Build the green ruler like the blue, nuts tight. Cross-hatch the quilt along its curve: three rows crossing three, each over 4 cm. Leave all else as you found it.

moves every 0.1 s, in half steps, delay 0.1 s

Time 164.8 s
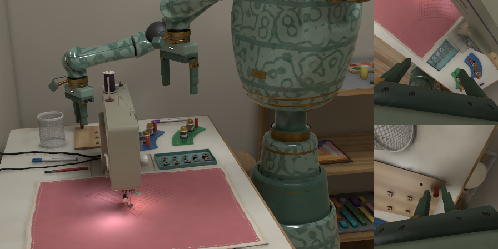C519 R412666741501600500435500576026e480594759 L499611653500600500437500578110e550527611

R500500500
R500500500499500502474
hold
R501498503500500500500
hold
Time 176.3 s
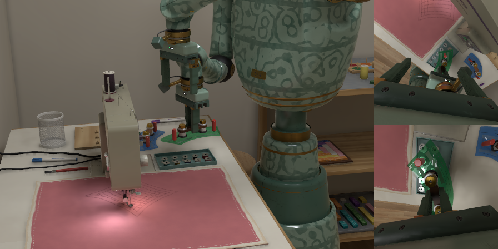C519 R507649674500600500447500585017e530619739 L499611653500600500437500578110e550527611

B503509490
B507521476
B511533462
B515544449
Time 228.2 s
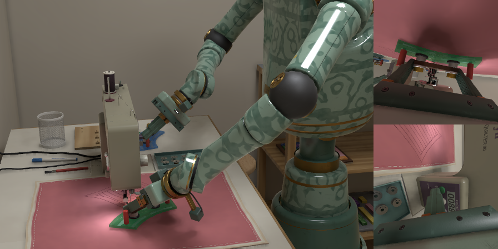C519 R472648660426562473442421479000e529597744 L475662586440558555432499427094e556582534

L501506498
L501508503
L505508513
R500500500 L508508523
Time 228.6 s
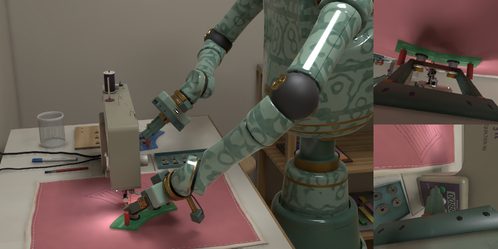C519 R472648660426562473442421479000e529597744 L475662585440557556432499427094e556583534

L507508525
L504508521
L499508517
L496508514
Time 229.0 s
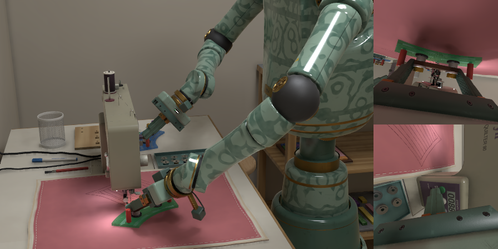C519 R472648660426562473442421479000e529597744 L475662589439557556432499427094e557584535

hold
hold
hold
R491500501
R483500499
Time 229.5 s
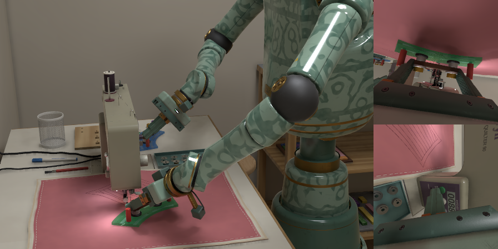C519 R472648660426562473442421479000e529597744 L475662590440557555432499427094e556584535

L496508505
L493508501
R504500502 L492508499
R510500502 L489508495
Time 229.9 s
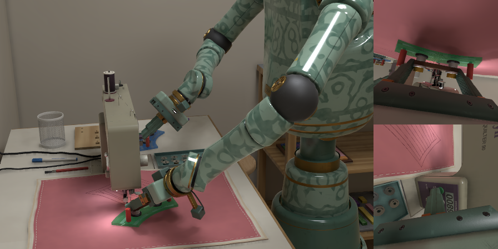C519 R471648660426562473442421479000e528597743 L475662590440557556432499427094e556584535

R508500501 L487508495
L485508494
L485508494
L487508495
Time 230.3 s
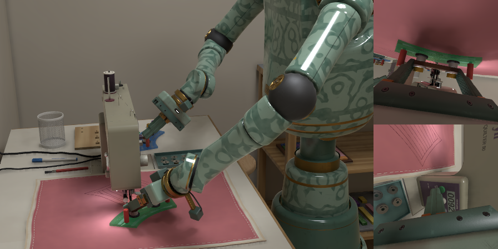C519 R472648660426562473442421479000e529597744 L474663589440557556431499427094e555583536

L485508494
L482508490
L479508489
L478508486
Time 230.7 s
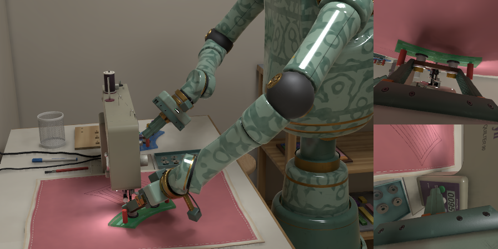C519 R473648660426562473442421479000e529597744 L474663588441557557430500429094e554582536

L487508495
L488508497
L486508496
L487508495
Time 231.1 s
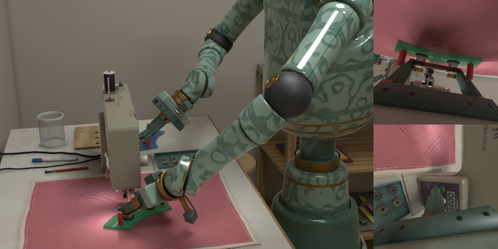C519 R472648660426562473442421479000e529597744 L471663585440557556431499428094e553582537

L486508496e485496509
Re494496499 L487508495e485496511
L483508493e489500511
L481508490e493504510
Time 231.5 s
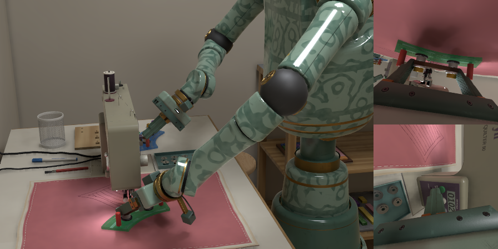C519 R472648660426562473442421479000e528597744 L470663585441557557430500428094e551581537

L484506496e493504510
L488506497
L488506497
L486506496
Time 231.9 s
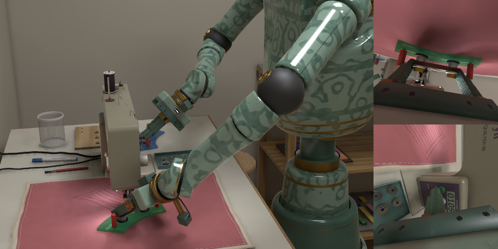C519 R472648660426562473442421479000e528597744 L468663583440557556431499428094e550581538

R492502499 L486506496
R484500497 L488506497
hold
hold
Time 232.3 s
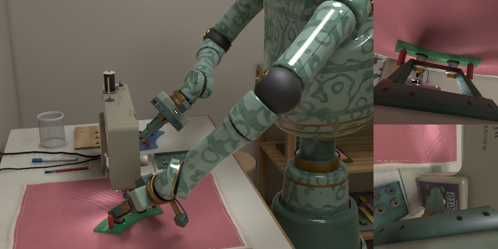C519 R471648660426562473442421479000e527597743 L466663581440557556431499428094e549581539

R504500502
R510500502
R508500501
hold
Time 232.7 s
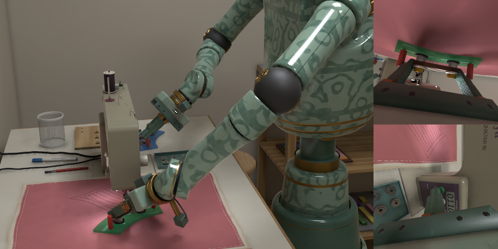C519 R472648660426562473442421479000e528597744 L466663581440557556431499428094e549581540

hold
R500500500
hold
L497506503
L506506507
L519508512
